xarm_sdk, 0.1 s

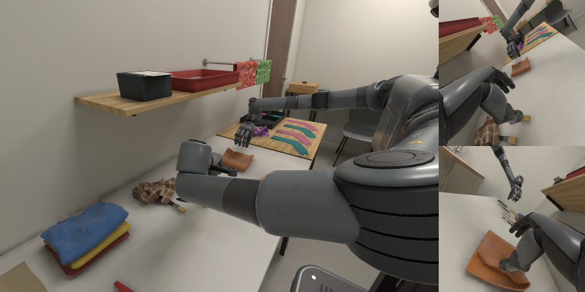R 633 -193 872, -2 46 -89, -2 89 46, 67, tips 17 5 123, 27 88 124, 6 89 124, -16 88 121. L 549 239 940, 10 -24 -97, -36 90 -26, 54, tips 16 -12 123, 27 -82 124, 6 -82 124, -16 -82 121. Base. Camera 263 689 1317, 46 -77 -43, -85 -52 2
right.set_servo_cartesian([633.1, -193.1, 871.6, 152.5, -0.4, -178.2])
right.set_gripper_position(589)
right.move_thumb(17.2, 5.3, 123.2)
right.move_index(27.4, 88.3, 124.2)
right.move_middle(5.6, 88.5, 124.4)
right.move_ring(-16.3, 88.2, 121.3)
left.set_servo_cartesian([549.0, 239.1, 940.1, -165.1, 0.1, -158.4])
left.set_gripper_position(478)
left.move_thumb(16.3, -11.8, 123.3)
left.move_index(26.8, -82.4, 124.4)
left.move_middle(5.6, -82.0, 124.4)
left.move_ring(-15.8, -82.3, 120.8)
base.move(0.0, 0.0, 0.0)

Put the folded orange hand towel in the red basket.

right.set_servo_cartesian([633.6, -203.8, 886.4, 152.5, -0.4, -178.2])
right.set_gripper_position(591)
right.move_thumb(17.0, 5.2, 123.2)
right.move_index(27.5, 88.2, 124.2)
right.move_middle(5.6, 88.8, 124.7)
right.move_ring(-15.9, 87.4, 121.4)
left.set_gripper_position(483)
left.move_thumb(16.2, -11.6, 123.3)
left.move_index(26.8, -83.3, 124.4)
left.move_middle(5.6, -82.1, 124.4)
left.move_ring(-16.2, -82.5, 120.6)
base.move(0.2, 0.0, 0.0)
